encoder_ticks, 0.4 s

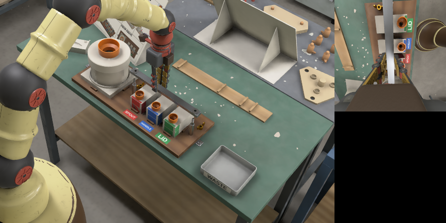R joints -11 23 23 85 0 48 93, 644 123 128, 1 0 -100, -99 -15 -1, 23. Torso joints 255. Camera -153 -745 1316, 46 47 -75, 76 -65 6
1920,2310,2313,3011,2049,2597,3103,23,255

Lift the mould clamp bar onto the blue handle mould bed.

1914,2408,2270,2889,2047,2665,3110,12,255
